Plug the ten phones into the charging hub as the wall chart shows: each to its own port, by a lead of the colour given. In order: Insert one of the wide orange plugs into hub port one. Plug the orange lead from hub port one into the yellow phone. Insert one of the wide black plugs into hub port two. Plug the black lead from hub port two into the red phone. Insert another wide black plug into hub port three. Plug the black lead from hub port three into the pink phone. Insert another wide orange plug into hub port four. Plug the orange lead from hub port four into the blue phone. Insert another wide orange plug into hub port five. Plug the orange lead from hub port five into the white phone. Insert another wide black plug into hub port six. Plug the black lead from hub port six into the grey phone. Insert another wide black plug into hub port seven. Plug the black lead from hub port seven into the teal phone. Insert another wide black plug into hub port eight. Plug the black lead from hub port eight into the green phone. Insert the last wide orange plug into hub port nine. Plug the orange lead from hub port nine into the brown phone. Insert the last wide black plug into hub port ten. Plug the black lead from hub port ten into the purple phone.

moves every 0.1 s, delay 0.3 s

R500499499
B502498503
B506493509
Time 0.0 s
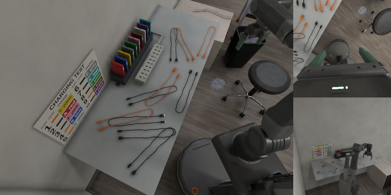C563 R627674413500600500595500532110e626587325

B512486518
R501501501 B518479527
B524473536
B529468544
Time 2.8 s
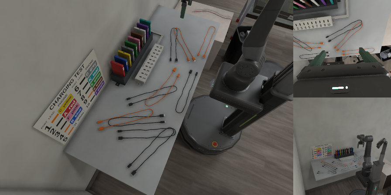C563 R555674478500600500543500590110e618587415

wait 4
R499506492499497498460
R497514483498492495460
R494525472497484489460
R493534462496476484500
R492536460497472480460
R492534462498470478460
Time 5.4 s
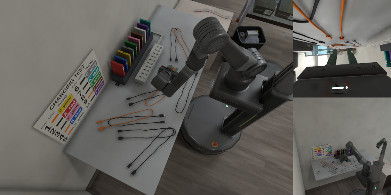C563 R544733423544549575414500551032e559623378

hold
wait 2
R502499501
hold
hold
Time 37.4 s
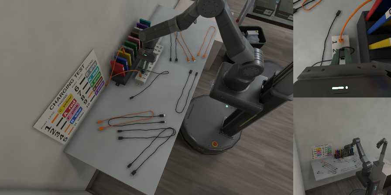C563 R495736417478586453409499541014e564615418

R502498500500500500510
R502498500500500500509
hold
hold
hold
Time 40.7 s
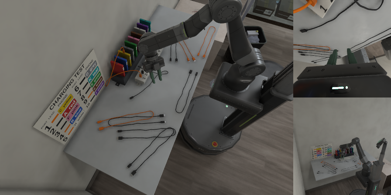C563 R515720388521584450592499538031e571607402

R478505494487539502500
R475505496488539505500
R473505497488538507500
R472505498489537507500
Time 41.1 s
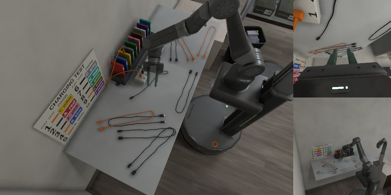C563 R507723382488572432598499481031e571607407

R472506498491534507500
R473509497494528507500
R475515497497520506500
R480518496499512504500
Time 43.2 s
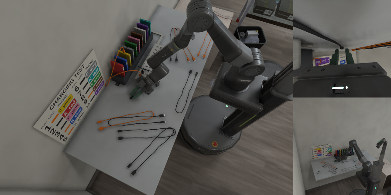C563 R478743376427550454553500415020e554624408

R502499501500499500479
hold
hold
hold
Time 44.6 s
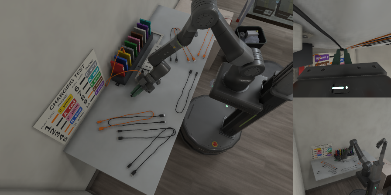C563 R481736376427550454553500415010e557620408

R545464498500499501500
R525462504500493501500
R506464508500485500500
R495471510502478497500
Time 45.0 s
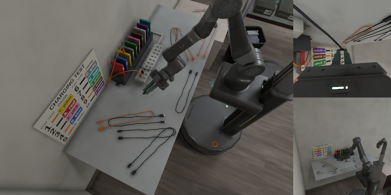C563 R501723374427550454553500415010e573606406

R492478509505474496500
R492481508508469494500
R493480508511465493500
R493481508514464494500
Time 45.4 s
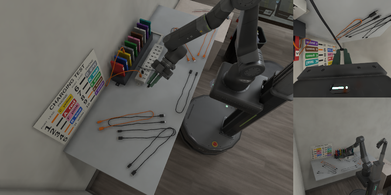C563 R503708377442552438573500432010e587597407

R493482508515463496500
R494483507516463498500
R495484506516463501500
R495485506516463503500
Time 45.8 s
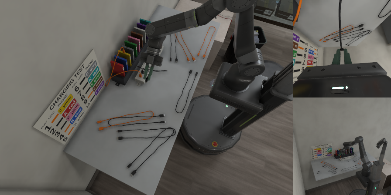C563 R500700380483568429597501478010e583600407

R494486507516463505500
R493487508515464507500
R492489509514464509500
R492491510512464511500
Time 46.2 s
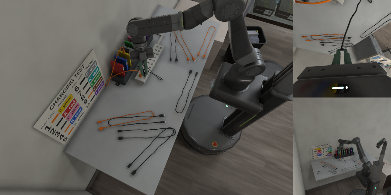C563 R497693383517584448594501533010e573606402

R491493511511464512500
R490494512509464514500
R490496512507464515500
R491498513505464517500
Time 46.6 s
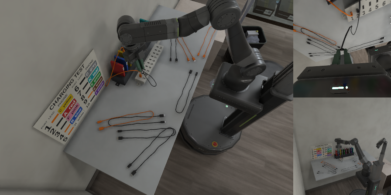C563 R493689388524595479563501578010e569609395

R490499513503464518500
R489499513501464518500
R489500513499465517500
R490501512496465516500
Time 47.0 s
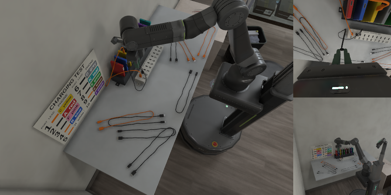C563 R489688393507600498512501599010e573606392

R490503510494465516500
R490504508492467515500
R492506507491468513500
R492508506489468511500
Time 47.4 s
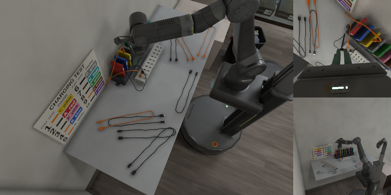C563 R483689398484598492459500591010e580601395

R491509506488470509500
R487511507490475507500
R484513508493482505500
R482510509496491502500
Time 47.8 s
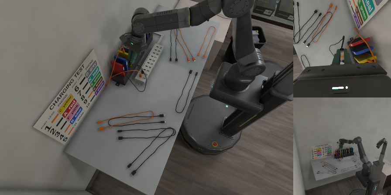C563 R479692401475591467421500561010e579602402

R483505508
R488502506
R492501504
hold
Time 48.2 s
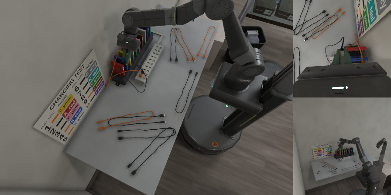C563 R471697405479586454409500542010e568610409

R500499501
hold
hold
hold
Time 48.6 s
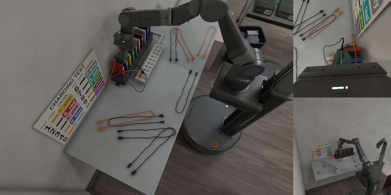C563 R468698406479586454409500542010e565613410

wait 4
R495499503500499501500
R489500505
R486501506500499502500
R487499506
R491499505
R494500504
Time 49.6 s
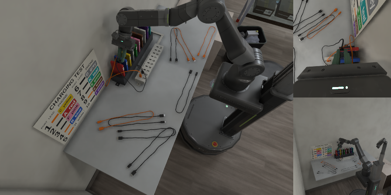C563 R464698408479586454409499541010e563615410

R496501502
R499502501
R500502501
R501503501
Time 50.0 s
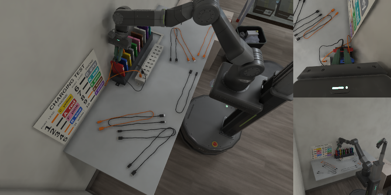C563 R460699410478586454409498541010e559619411

R501505500
R502507500
R502509500500500500500
R501511500
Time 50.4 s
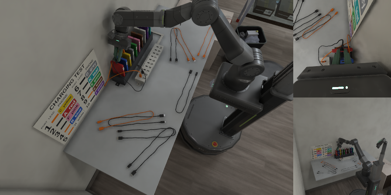C563 R459700410478586454409498541010e558620412

hold
hold
R502502500
R502498500
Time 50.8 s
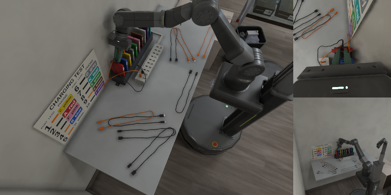C563 R459701410477585453409497541010e558620412

hold
hold
hold
hold
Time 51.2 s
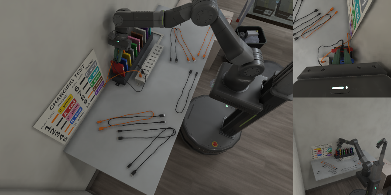C563 R459701410478586454409498541010e558620412

R501498500
R501498500500500500510
R501498500500500500509
hold
hold
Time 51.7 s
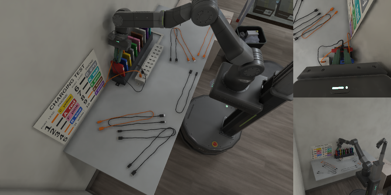C563 R459701410478586454409498541010e558620412

hold
hold
R503496502
R504490506499499499500
R507479511499499498500
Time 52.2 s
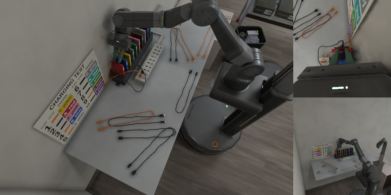C563 R459701410478586454409498541019e558620412

R509467516501500499500
R511459518504500498500
R512457519508500496500
R511461505513497495500
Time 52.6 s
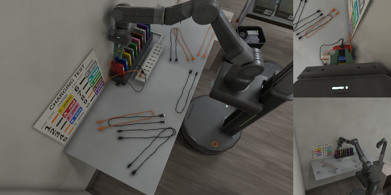C563 R461695413480586453408500540019e559619413

R512468481516492495500
R511479458518485495512
R509491444519479495500
R508500438521475496500
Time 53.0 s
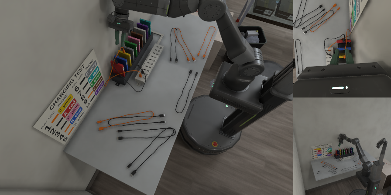C563 R466677417486593466407499537019e563615412

R507503437523472498500
R508506439523471501500
R508511442523470504500
R507516446522468507500
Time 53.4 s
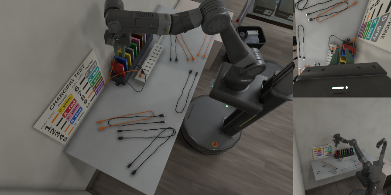C563 R469674393499600494400499504026e563615395

R507521448521468509500
R506527452519468511500
R506532454517468514500
R505536457515468516500
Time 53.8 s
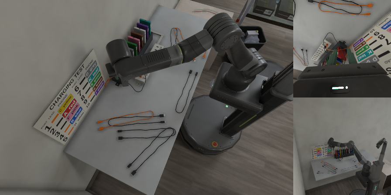C563 R471680367487596526409500458031e567615374

R505540458513468518500
R505540459510470518500
R505538462507473516500
R504535466504476514500
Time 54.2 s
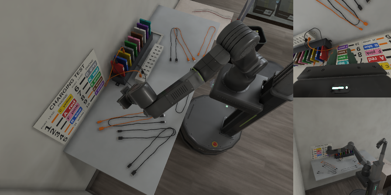C563 R473695347452580536440500420031e576613362

R504533470502480512500
R504531471501483511500
R503533470500484510500
R500534472499487509500
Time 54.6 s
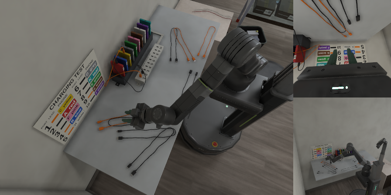C563 R474711329425563519476501403031e577615357

R496534479498491506500
R492529487498496503500
R490521496499499501500
R491514501
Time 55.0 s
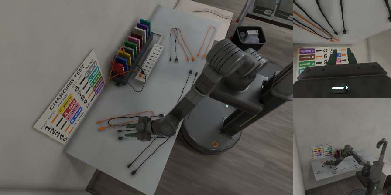C563 R475726316414551503498501400031e569624353

R494507503
R497503502
hold
hold
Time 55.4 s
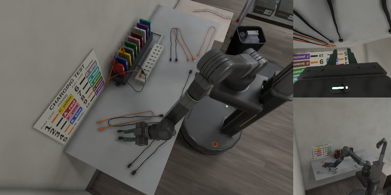C563 R471735313414550500500501400031e563633351

R501499501
hold
R500501501500500500493
R497504501499499500500
R494508501499498500500
R492511501500498501500
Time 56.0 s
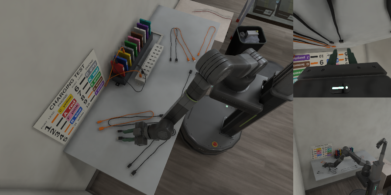C563 R471736314413550500500500400031e562634351

R492511501
R493511501500499500500
R495509500
R497506500
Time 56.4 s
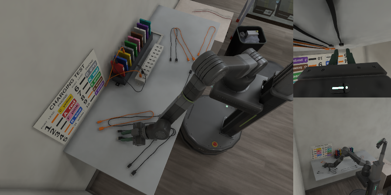C563 R468740314413550498502500400024e559637352

hold
hold
R501499501500500500475
hold
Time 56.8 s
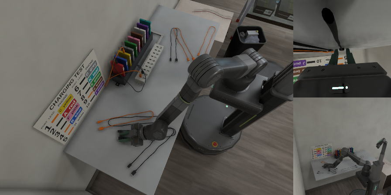C563 R465744314413550497503500400024e557641352

hold
hold
hold
hold
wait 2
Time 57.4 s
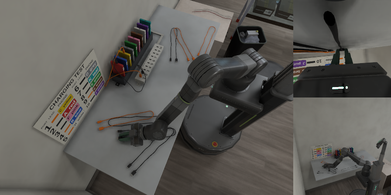C563 R465744314413550497503500400015e556641352

R502492501
R504484501
R508472502
R512462503
R519452506500501501500
R525447510500502501500
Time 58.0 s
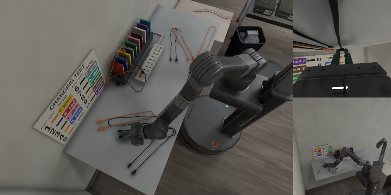C563 R466740314414550497503500400014e558639352

R529444512500504501500
R530444512500505502500
R530444512500506502500
R529444513500508503500
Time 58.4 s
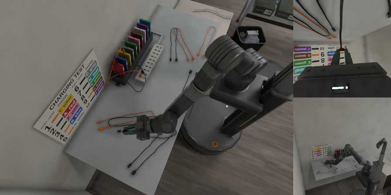C563 R475718317413549499501500400014e569623356

R529444513501509503500
R529444512501509503500
R527443511500509503500
R525442511501510503500
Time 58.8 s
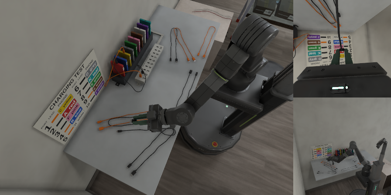C563 R488694322411546507492499400014e587606362

R523441510501510504500
R522440509501510504500
R519439508501510504500
R517438508501510503500
